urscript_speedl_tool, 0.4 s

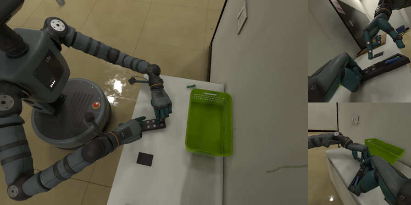R -99 656 253, 2 86 51, 92 -21 32, 49, tips 16 5 125, 15 94 127, 6 44 74, -10 40 66, -22 39 59. L 5 687 271, 6 77 -63, -22 63 75, 0, tips 21 -44 80, 17 -48 125, 6 -44 74, -10 -40 66, -23 -39 59. Camera 714, -2 88 47, 100 2 0

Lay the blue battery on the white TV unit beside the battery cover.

speedl(in_tool([-0.001, 0.000, 0.000, 0.01, -0.01, -0.01]), a=5) # right
rq_move(74) # right
set_thumb([-0.001, -0.003, -0.001]) # right
set_index([0.000, -0.007, 0.000]) # right
set_middle([0.000, 0.000, 0.000]) # right
set_ring([0.000, 0.000, 0.000]) # right
set_little([0.003, 0.000, 0.000]) # right
speedl(in_tool([0.000, 0.000, 0.000, 0.00, 0.00, 0.00]), a=5) # left
rq_move(255) # left
set_thumb([0.000, 0.000, 0.000]) # left
set_index([0.000, 0.000, 0.000]) # left
set_middle([0.000, 0.000, 0.000]) # left
set_ring([0.000, 0.000, 0.000]) # left
set_little([0.000, 0.000, 0.000]) # left
